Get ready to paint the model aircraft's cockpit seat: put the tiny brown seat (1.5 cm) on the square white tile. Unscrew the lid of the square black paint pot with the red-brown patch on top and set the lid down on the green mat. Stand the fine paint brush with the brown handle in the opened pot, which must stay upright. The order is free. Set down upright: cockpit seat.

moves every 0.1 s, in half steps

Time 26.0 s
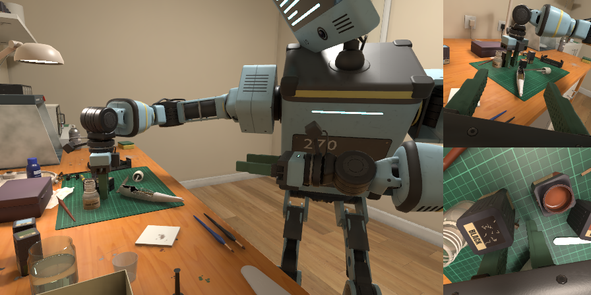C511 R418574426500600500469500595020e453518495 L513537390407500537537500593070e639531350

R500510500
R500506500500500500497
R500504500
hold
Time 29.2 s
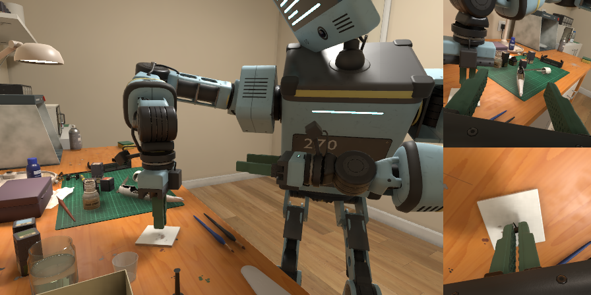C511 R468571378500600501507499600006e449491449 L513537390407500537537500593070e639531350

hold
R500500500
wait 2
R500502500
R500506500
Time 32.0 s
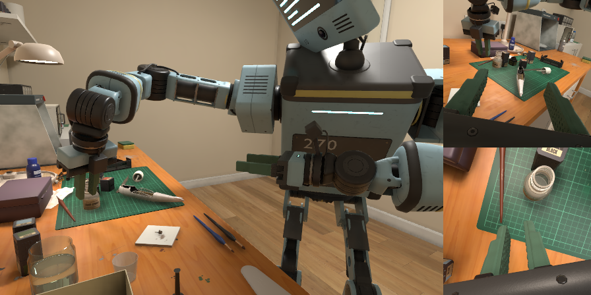C511 R418560397473593527558493581019e448491456 L513536390407500537537500593070e639531350

R412502538514536525500
R440518526510522517500
R470534515504510508500
R487532508
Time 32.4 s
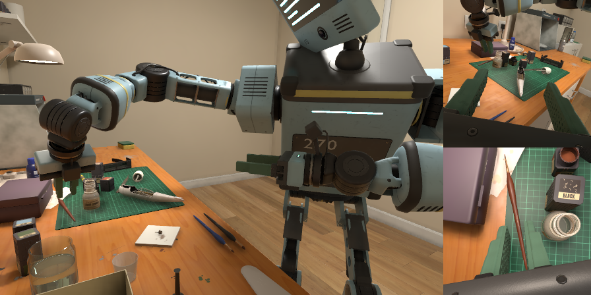C511 R405562403468587538572496569019e448492451 L513537390407500537537500593070e639531350

R495522504
R499512502
hold
hold
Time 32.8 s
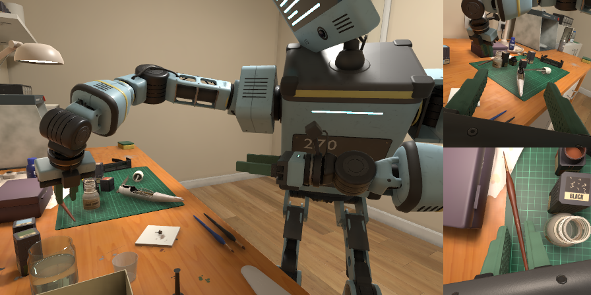C511 R404566404468586539573496569019e448493451 L513537390407500537537500593070e639531350

hold
R496510502
R493518507499500502497
R489526512
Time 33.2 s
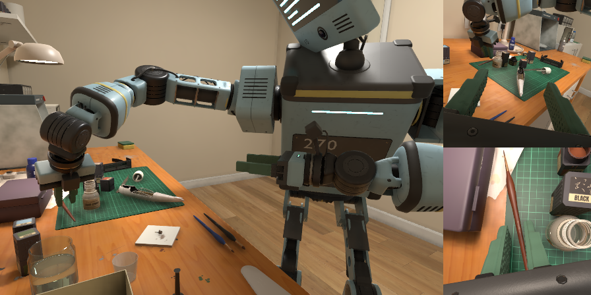C511 R402569405467586538573497569016e448494451 L513537390407500537537500593070e639531350

R488528514
R490522510
R495514507
hold
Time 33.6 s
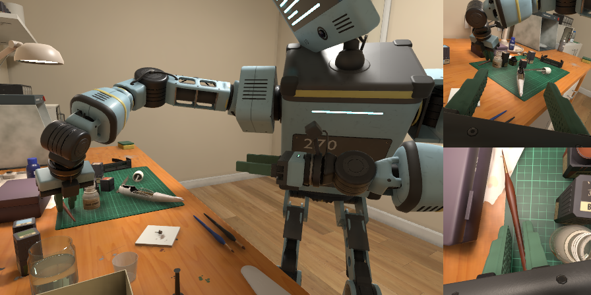C511 R401573407467586538573497569016e448495451 L513537390407500537537500593070e639531350

hold
R500500500500500500494
hold
R500500500500500500496
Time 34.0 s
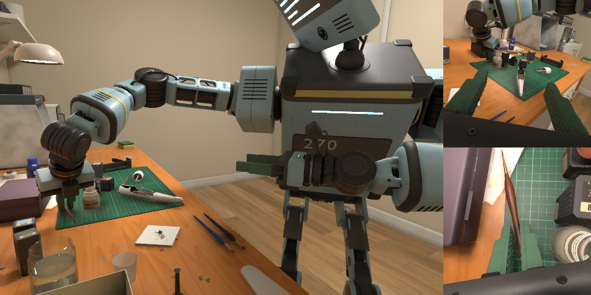C511 R401573407467586538573497569007e448495451 L513537390407500537537500593070e639531350

hold
R500500500500500500497
hold
hold
R500500500500500500504
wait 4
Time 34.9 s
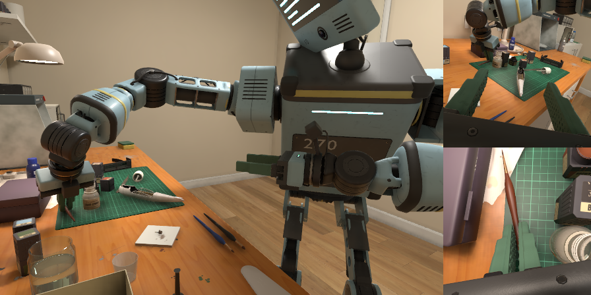C511 R401573407467586538573497569006e448495451 L513537390407500537537500593070e639531350

R500486500
R500470500
R502454501494504498500e497494528
R503442507485510497500e495496545
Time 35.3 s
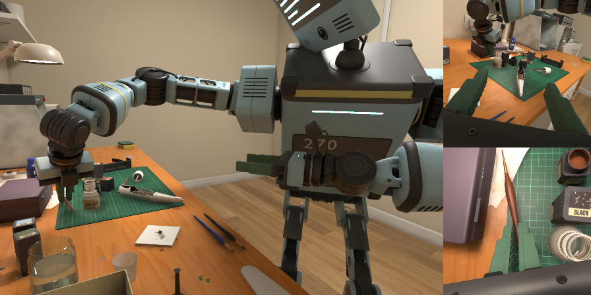C511 R401566407469588536574499567006e447494454 L513536390407500537537500593070e639530350

R504444515470518494500e493506571
R506452519458528490500e496528593
R507456522450532487500e502544597
R505456521448532487500
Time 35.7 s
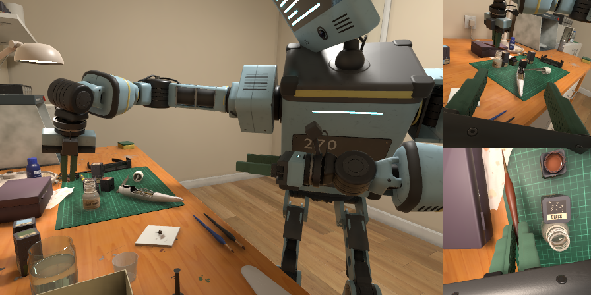C511 R402555411481598509587512548006e447499473 L513537390407500537537500593070e639530350

R506456519448534487500
R505456521449534488500
R505454521449534488500
R504452522448534487500
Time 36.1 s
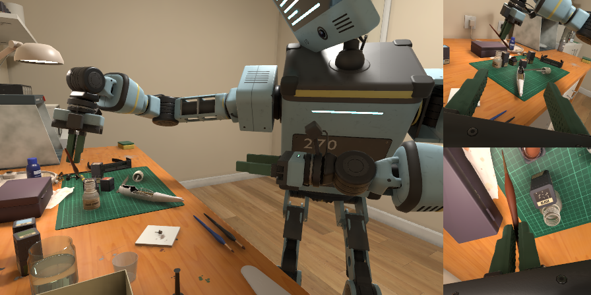C511 R404544416488596474597517517006e451515489 L513537390407500537537500593070e639530350

R502450521448532487500e529568545
R502452521449532488500
R501460523451532490500
R500472524454530489500
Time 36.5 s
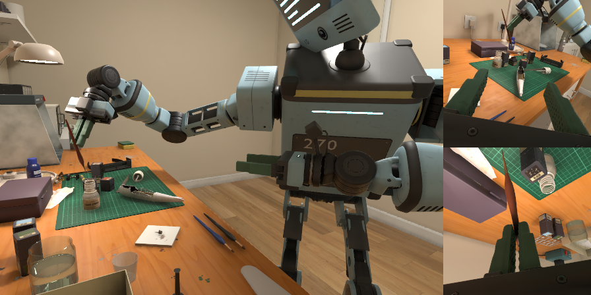C511 R404535421485580442599510487006e457531498 L513537390407500537537500593070e639531350

R500494524460524491500
R501514523469518492500
R500518517479514495500
R499512512487508498500
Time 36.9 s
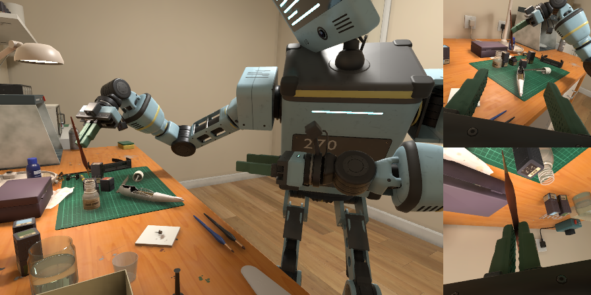C511 R404537426479567429596501473006e466544501 L513537390407500537537500593070e639531350

hold
R499502502
R500502500
hold
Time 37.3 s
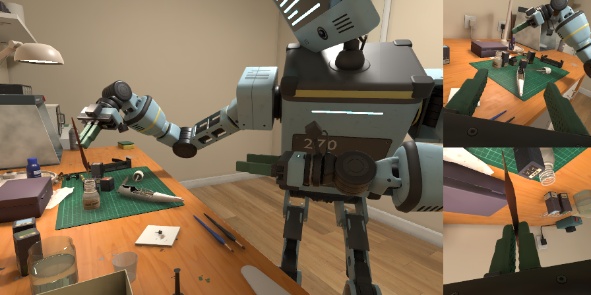C511 R404537426479566428596500473006e467546502 L513537390407500537537500593070e639531350

hold
hold
R500512503500502497500
R501524508
R503532510
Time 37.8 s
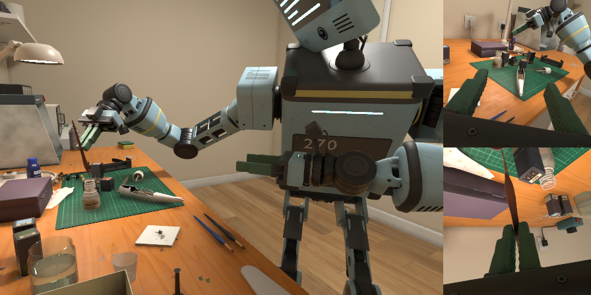C511 R404540427479566428596499472006e468548502 L513537390407500537537500593070e639531350

R503536510
R503534507
R501526506
R500518503
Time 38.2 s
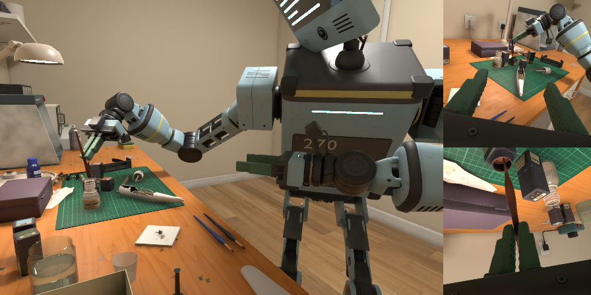C511 R404547429479566428596499472006e472551503 L513537390407500537537500593070e639531350

R502510501500500500514
R502504501
hold
hold
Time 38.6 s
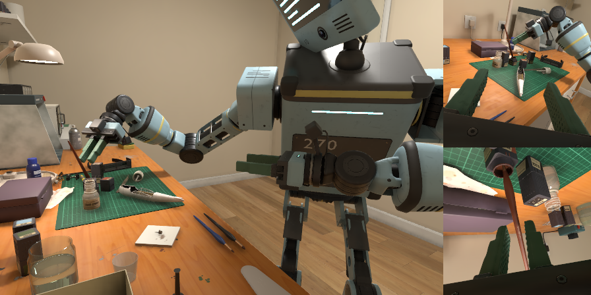C511 R405548429479566428596499472020e472552503 L513537390407500537537500593070e639531350

hold
hold
R499498502500500500505
R501494508
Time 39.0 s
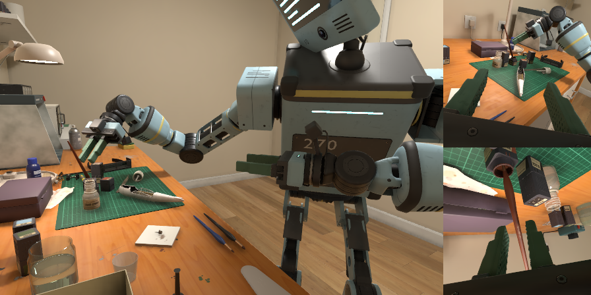C511 R405548429479566428596499472025e472552503 L513537390407500537537500593070e639531350

R504486515500500500515
R509474529
R511462543500500500516
R514458549
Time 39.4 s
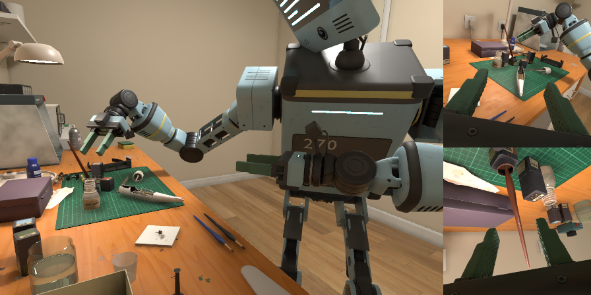C511 R406543435479566428596499472054e473551505 L513537390407500537537500593070e639531350

R514458546500500500506
R509470536
R505482521
R501492508
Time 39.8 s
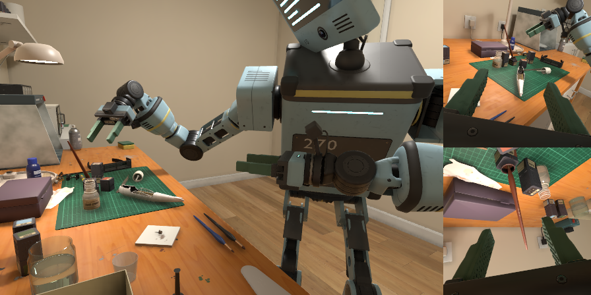C511 R409536443479566428596499472060e473550507 L513537390407500537537500593070e639531350

hold
R500500500
hold
hold
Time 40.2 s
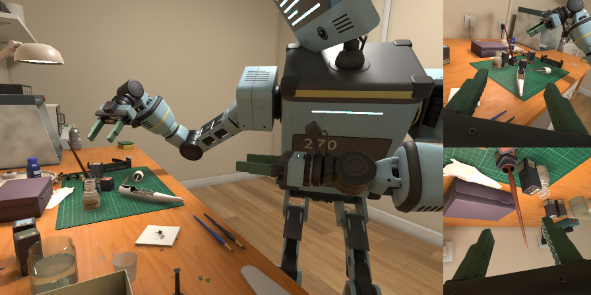C511 R409535443479566428596499472060e473550508 L513537390407500537537500593070e639531350

hold
hold
hold
hold
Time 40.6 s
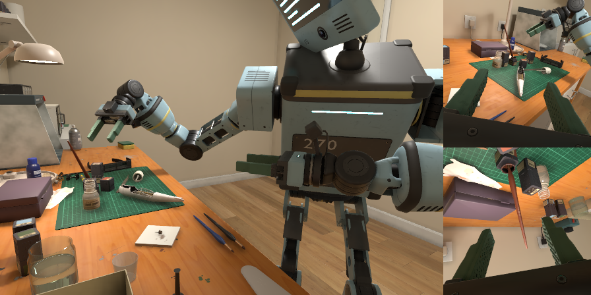C511 R409535443479566428596499472060e473550508 L513537390407500537537500593070e639531350

hold
hold
hold
hold
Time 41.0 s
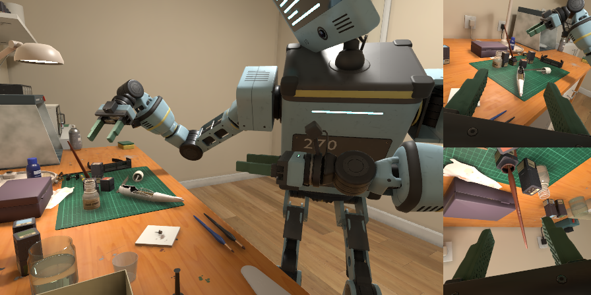C511 R409535443479566428596499472060e473550508 L513537390407500537537500593070e639531350

hold
hold
hold
hold
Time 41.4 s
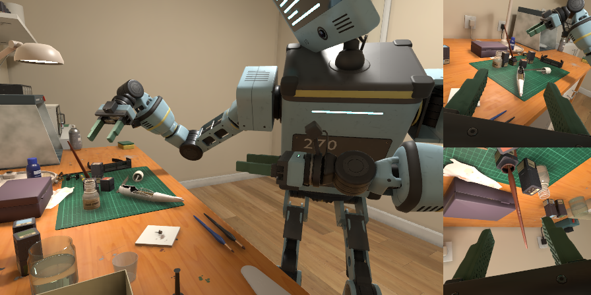C511 R409535443479566428596499472060e473550508 L513537390407500537537500593070e639531350

done
